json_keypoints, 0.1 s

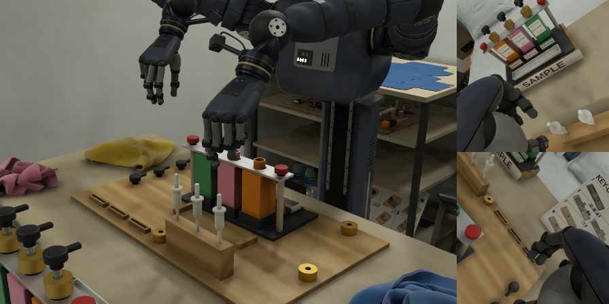R 505 -174 1027, 0 0 -100, 98 19 0, 55, tips 15 12 124, 24 82 125, 6 82 125, -10 40 66, -21 39 60. L 735 177 1026, 0 0 -100, -100 2 0, 14, tips 15 -26 124, 15 -68 126, 7 -44 74, -10 -40 66, -21 -39 59. Base. Camera 1445 732 1371, -74 -57 -35, -61 79 0
{"right": {"points": [504.8, -173.4, 1147.4, 467.9, -181.0, 1027.3, 542.0, -166.5, 1027.4], "thumb": [14.7, 11.5, 124.5], "index": [23.6, 81.8, 125.2], "middle": [6.1, 82.2, 125.5], "ring": [-10.2, 40.2, 65.7], "little": [-21.5, 39.2, 59.8]}, "left": {"points": [735.0, 177.1, 1145.8, 717.5, 176.9, 1025.9, 751.9, 176.2, 1025.8], "thumb": [15.0, -26.3, 124.2], "index": [15.0, -67.8, 125.6], "middle": [6.7, -43.7, 73.7], "ring": [-9.8, -40.2, 66.0], "little": [-21.2, -39.3, 59.1]}, "base": [0.0, 0.0, 0.000]}

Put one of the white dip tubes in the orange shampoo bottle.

{"right": {"points": [505.0, -173.0, 1147.1, 467.9, -180.6, 1027.0, 542.4, -166.0, 1027.1], "thumb": [14.9, 11.4, 124.5], "index": [23.5, 81.6, 125.1], "middle": [6.1, 82.4, 125.3], "ring": [-10.2, 40.2, 65.9], "little": [-21.2, 39.2, 59.8]}, "left": {"points": [741.6, 178.4, 1131.6, 724.9, 172.1, 1011.7, 758.1, 183.4, 1011.6], "thumb": [15.0, -25.9, 124.3], "index": [14.7, -68.4, 125.6], "middle": [6.7, -43.7, 73.2], "ring": [-9.9, -40.2, 66.3], "little": [-20.6, -39.2, 58.5]}}
